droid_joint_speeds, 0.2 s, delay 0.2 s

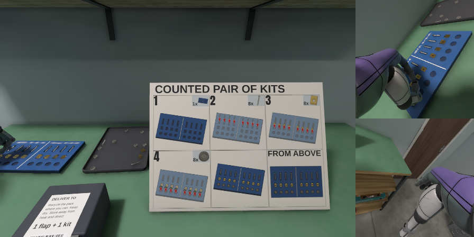R joints -52 63 134 130 106 -79 19, 332 -398 239, 18 0 -98, 98 0 18, 96, tips 15 -12 123, 21 106 124, 4 106 125, -13 107 122. L joints 114 133 -94 64 139 -61 -65, 95 737 40, 4 1 -100, -96 -27 -5, 3, tips 18 -33 106, 19 -58 108, 6 -44 64, -10 -42 57. Torso joints 257. Base. Head 45 27. Camera 194 65 369, 63 63 -45, 71 -71 0

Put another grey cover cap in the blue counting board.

[0.00, 0.00, 0.00, 0.00, 0.00, 0.00, 0.01, 0.00, 0.000, 0.000, 0.000, 0.000, 0.000, 0.000, 0.000, 0.000, 0.000, 0.000, 0.000, 0.000, 0.00, -0.01, 0.00, -0.01, 0.00, 0.00, 0.00, 1.00, 0.000, 0.000, 0.000, 0.000, 0.000, 0.000, 0.000, 0.000, 0.000, 0.000, 0.000, 0.000, 0.000, 0.000, 0.000, 0.00, 0.00, 0.00]
